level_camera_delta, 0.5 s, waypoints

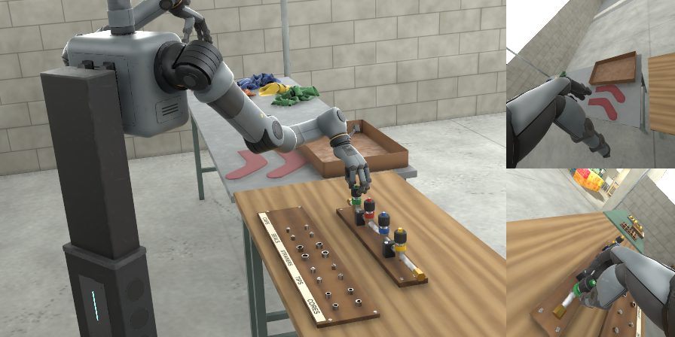R 272 736 1831, 0 100 -1, 44 -1 -90, 39, tips 16 19 124, 26 74 124, 6 74 124, -13 40 67. L -217 311 2188, 0 100 0, -61 0 -79, 96, tips 17 13 122, 29 -106 123, 6 -107 125, -18 -107 121. Base. Camera 841, -2 34 94, 100 7 0

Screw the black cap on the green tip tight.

R497500500500373501499t500500500i500499500m500500500r500500499 L499499498500500500500 B500500500
